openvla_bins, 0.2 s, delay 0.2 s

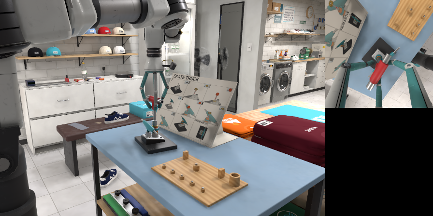R -31 -7 1066, 1 97 25, -81 15 -56, 29, tips 0 -21 199, 18 10 199, -18 11 199. Base. Camera 437, 0 -97 -25

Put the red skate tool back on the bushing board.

128 128 128 128 128 128 25 128 129 128 127 127 128 128 128 128 128 128 128
